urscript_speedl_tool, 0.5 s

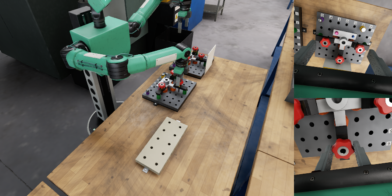R 173 716 924, 0 100 0, 48 0 88, 44. L 232 538 1306, -1 100 0, 51 0 86, 110. Base. Camera 824, -3 67 74, 100 4 0

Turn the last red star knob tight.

speedl(in_tool([-0.001, -0.001, 0.000, 0.00, 0.00, 2.04]), a=5) # right
rq_move(177) # right
speedl(in_tool([0.000, 0.000, 0.000, 0.00, 0.00, 0.00]), a=5) # left
rq_move(0) # left
set_base([0.000, 0.000, 0.000])
